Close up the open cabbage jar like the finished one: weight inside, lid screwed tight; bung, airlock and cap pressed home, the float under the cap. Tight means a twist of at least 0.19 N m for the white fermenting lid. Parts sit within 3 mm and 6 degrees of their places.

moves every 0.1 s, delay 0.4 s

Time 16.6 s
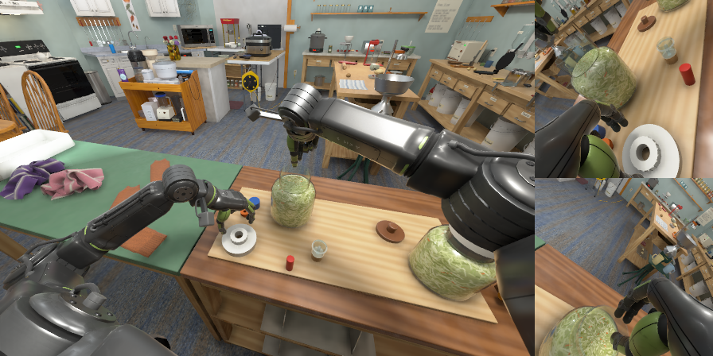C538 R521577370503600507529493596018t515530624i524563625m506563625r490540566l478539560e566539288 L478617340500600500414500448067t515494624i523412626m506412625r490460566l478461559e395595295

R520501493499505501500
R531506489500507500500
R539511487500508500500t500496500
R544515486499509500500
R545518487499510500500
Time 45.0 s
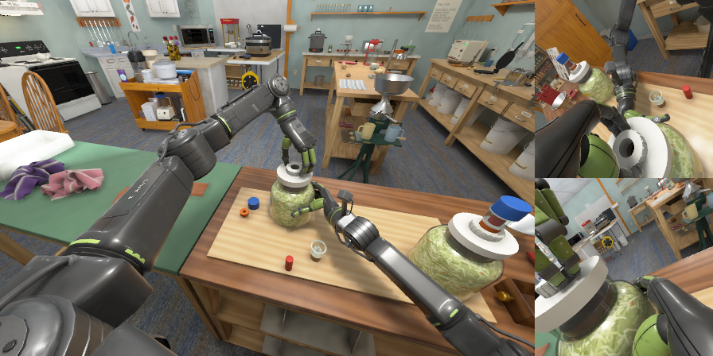C538 R527613367417534544547499588096t515464607i521621615m504620616r488617616l472612597e592604258 L521585369500600499430500572048t516486624i524423626m506423626r489457556l478459551e459553335

L498499499499449500500r500500503
L499499499500449499500t500499500r500499504l500500502
L500499498500451499500e467491493
L500499498500452499500
L500498498500453500500r500500502l501500502
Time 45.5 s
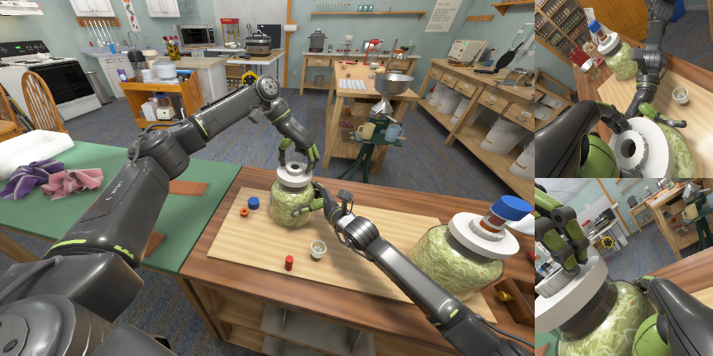C538 R527613367417534544547499588096t515464607i521621615m504620616r488617616l472612597e593604258 L521584369498600499402498520061t515492624i524415626m506415626r490459561l478460555e439554335

L500499498500454500500
L501499499500452500500r500501501
L501500499500451500500r500501501l500500501
L500500499500449500500
L500501499500448500500
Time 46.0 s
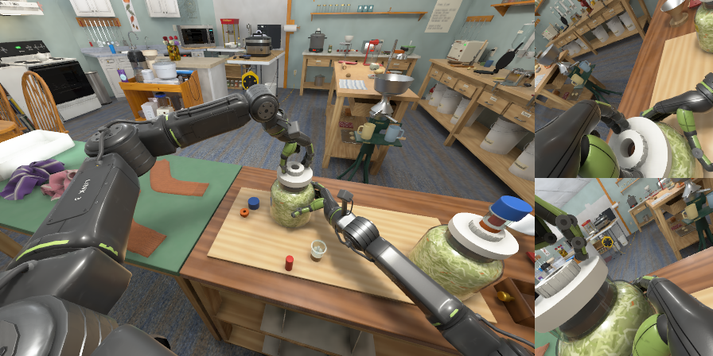C538 R527613367417534544547499588096t515464607i521621615m504620616r488617616l472612597e593604258 L520585369498600499422498437060t515491624i524415626m506415626r490459565l479460558e429548332

L500501498500447501500l501501501
L500501498500449501500
L500500498500467501500
L499500498499487501500
hold
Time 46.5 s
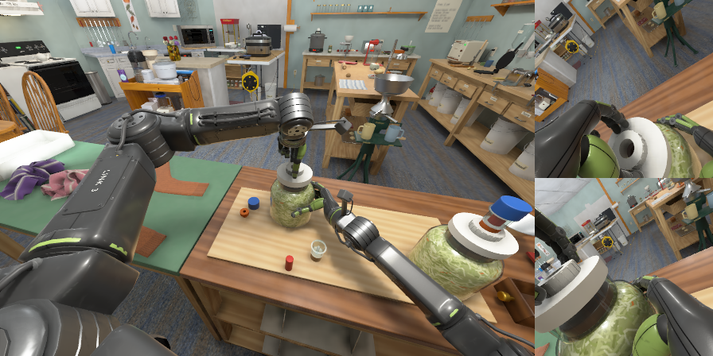C538 R527613367417534544547499588096t515464607i521621615m504620616r488617616l472612597e592604259 L520585369500600499505499400060t515491624i524415626m506415626r490460566l478461559e445543335

Ri500496502m500498501r499498501
Lt500496500i500504500m500505500
Lt500488500i500512500m500512500
hold
Lt500491499i499504499m500504498r500500499l500500499
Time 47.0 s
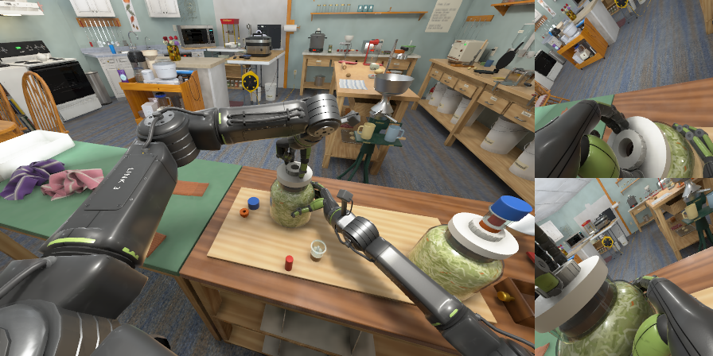C538 R527613367417534544547499588096t515464607i521621615m504620616r488617616l472612597e592604258 L520585369499600499535500406060t515491624i524415626m506415626r490460566l479461560e453543335

Lt501478495i498508498m500509496r500500497l500500498
Lt503464489i498516496m500516494l501500497
Lt503462488i498518496m500518494r500500497
Lt503462487i498521496m500521494r500500497l501499497
L499498500501502500500t503463488i498520496
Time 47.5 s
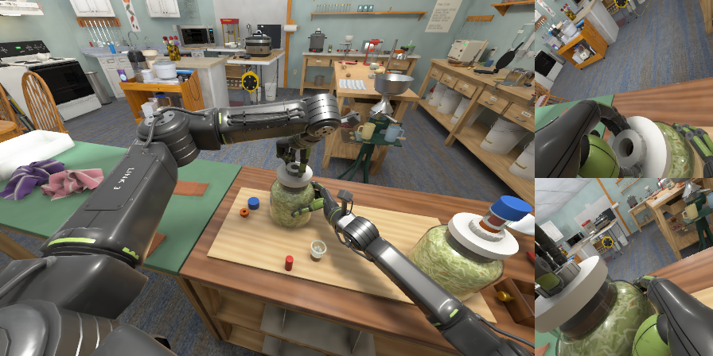C538 R527613367417534544547499588096t515464607i521621615m504620617r488617616l472612597e592604258 L520586369499600499534499406046t515484625i524423625m506422625r490460566l479461559e453543335

L499499500501519500500t503466489i498519496m500519495r500500497l500500498
L499500500500540500500t502469491i498516497m500516496r500499497l500500498e465502499
L499500499500551500500t502472493i498513498m500513497l500500498
L499500499500552499500t502475494i499511498m500512497r500499497l500499498
L500500499500551499500t501478495i499510498m500511497l500499498
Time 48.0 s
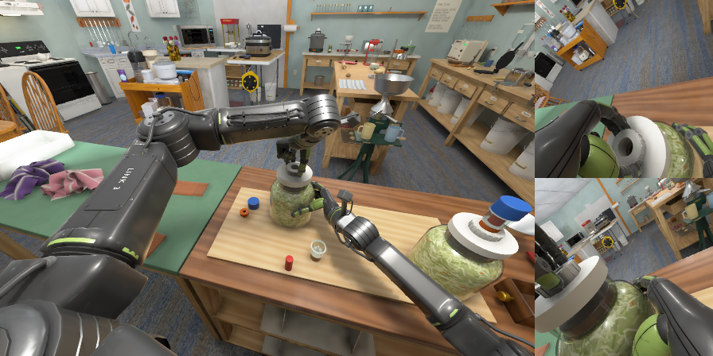C538 R527613367417534544547499588096t515464607i521621615m504620617r488617616l472612597e592604259 L520586369499600499530500405043t515482624i524424625m506423625r490460561l479460555e452543335

Rt499504503r501498500 L500500499500551499500t501480496i499509498m500510497r500499498e473510495
L500499499500550499500t501481496l500499499
L500499499500547499500t501478495i498510498m500511497r500499499l500499499
Rt500503502r500499500 L500499499500546499500t501475494i498512498m500512497r500499499
L501499499500547499500t501472493i498513498m500513496
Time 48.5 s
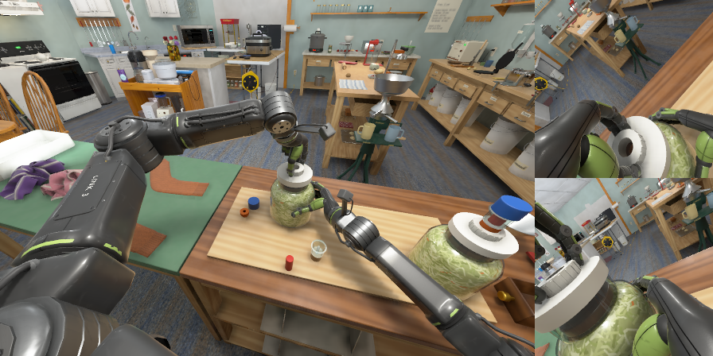C538 R527613368417534544547499588096t515464607i521621615m504620617r488617616l472612597e593604259 L520586369498600499444498417044t515483624i524424625m506423625r490459557l478460552e434547333

L501499499500549499500t501470492i499515497m500515496
L501499499500551499500
L501499499500552500500m501514496r499499500
L501499498500551500500
L501499497500545500500t497472493i498514498m501513497
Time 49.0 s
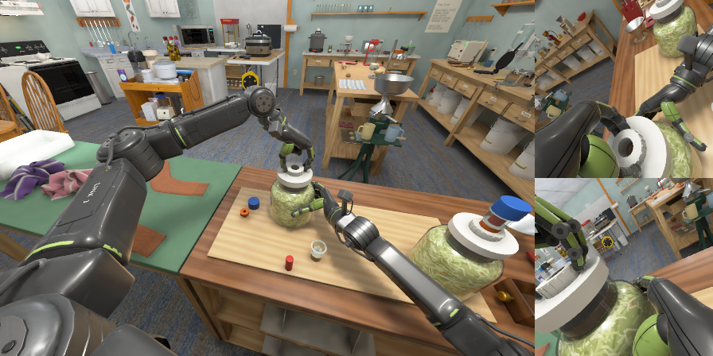C538 R527613367417534544547499588096t515465607i521621615m504620617r488617615l472612597e593604259 L520586369499600499400499491044t516483624i524424625m505424625r490458556l478459551e431553333

L500499496500527500500t494473493
L499499496500510500500
Rt499502501 Lt488473493i500513497m501510497
Lt487474494i501513498m501509497
Rt499501501i500497502m500499501r500499500 L499499497t495484497i500509499m501506498
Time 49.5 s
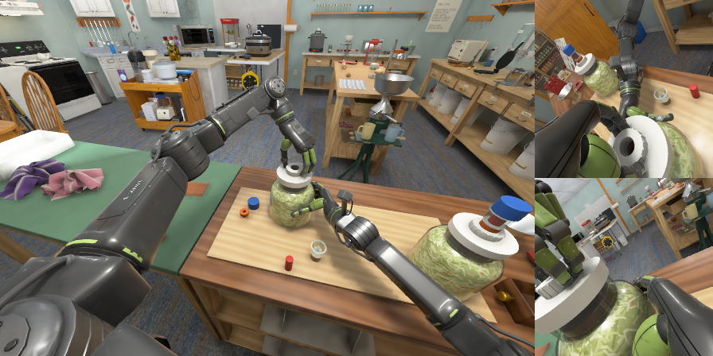C538 R527613367417534544547499588096t515465607i521621615m504620617r488617615l472612597e592604258 L521586370500600500427500569043t523483624i523423625m506425625r490457556l478459551e455554335

Rt500501500i500499500m500499500r500499500 L499498497t498496500i500502500m500502500
R500498498t500499499i500501499m500502499r500502499l500502499 L499496497t501502500i499499500m500499500e506493500
R504497496500500499500i500504497m500504497r500504497l500504497 L499493497t500503500i500496500m500497500
R509495494499500497500i500505496m500505496r500505497l500505496 L499489498500500500500t499506500i500493500m500493500r500501501l500500501
R515492491498500496500i500507493m500508493r500508494l499507493 L500482498500497500500t495518499i500481499m500480499r500502503l500501504
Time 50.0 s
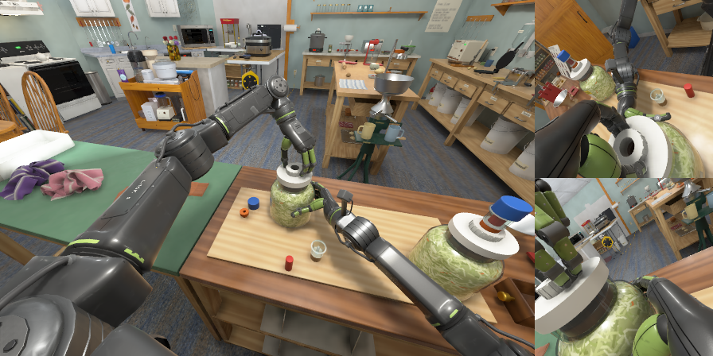C539 R527613367417534544547499588096t515464607i521621615m504620617r488617615l472612597e592604258 L521586369500600500429500571044t523483624i523423626m505425625r489457556l478459551e457553335

R520491488497499495500i500506494r500508493l498509490 L501476498500492500500t494515500i501486500m501483500r501503505l501503504
R525490486497499494500r500508493 L500472498500486500500t494509500i501492500m501490500r500501506l501501504
R527488485497500493500i500501499 L500474498500485500500t496502500r500500504
R524489485496500493500l499503496 L499484498500491500500r500500504l500500502
R519491488497500495500 Lr500500502l500500502
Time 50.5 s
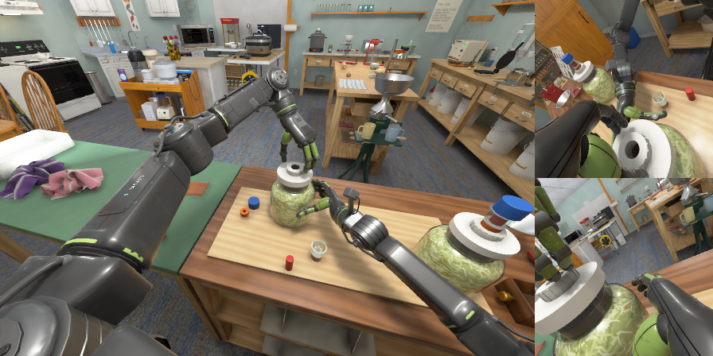C539 R533611364419540543547500589096t515463606i521629608m504629610r488626609l471619590e599600256 L521578369500600500426500567077t520499624i523406625m505407625r490459559l478460554e457548335

R510495494 L500499499t499500500r500500502
Lr500500502l501500502
R499499499500499500500
hold
Ll500500501
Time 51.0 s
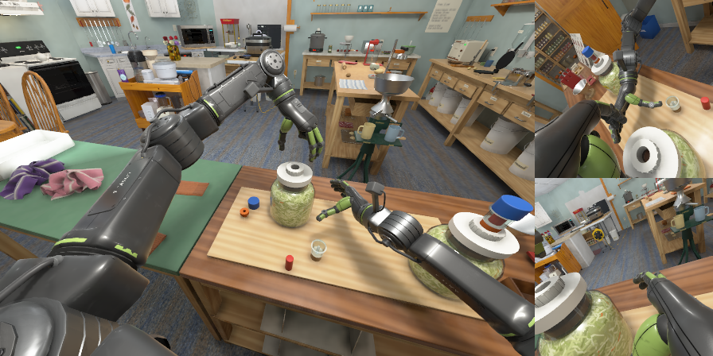C538 R544606358423549541547499588096t515463606i521630607m504630609r488631604l470623585e608592252 L520572369500600500417500556080t516501624i524405626m506405626r490459564l478461557e453546335

hold
hold
hold
R499498500
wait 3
Ri500499501
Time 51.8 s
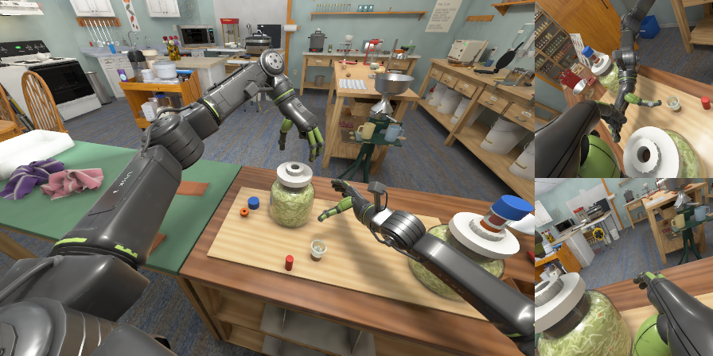C538 R544606358423549540546499589096t515463606i521630607m504630609r488631604l470623585e609591252 L521572369500600500417500556080t515501624i524405626m506405626r490460566l479461560e453546335

Rt501503504i499496505m500489504r499496502
Rt504510510i497488511m500457506r499472510l500490510
Rt501518514i495482514m501426486r500427498l504451520
Rt500519512i495481511m502431466r502419470l508423497
Rt500515507i497486507m503459461r503444453l508431463
Rt499508503l506467458
Rm500497492
